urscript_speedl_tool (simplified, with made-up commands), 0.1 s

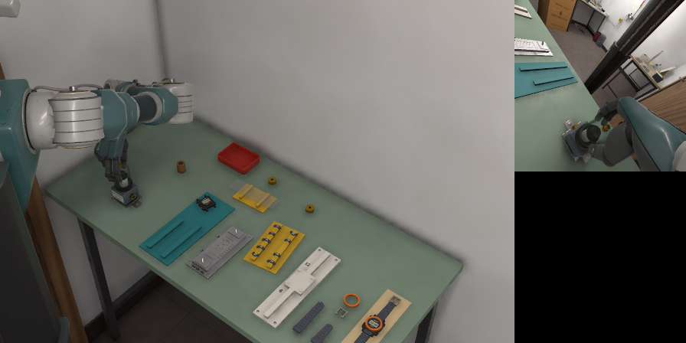R -409 1337 1459, 0 100 0, -24 0 -97, 39, tips 14 20 124, 25 75 125, 6 73 125, -10 41 57, -21 40 52. Base. Camera 2241, -1 68 74, 100 2 0

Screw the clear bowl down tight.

speedl(in_tool([0.002, -0.006, -0.004, 0.00, -0.02, 2.11]), a=5)
rq_move(192)
set_thumb([0.005, 0.025, -0.015])
set_index([-0.001, -0.014, -0.005])
set_middle([-0.004, -0.014, -0.005])
set_ring([0.000, 0.000, 0.000])
set_little([0.000, 0.000, 0.000])
set_base([0.000, 0.000, 0.00])
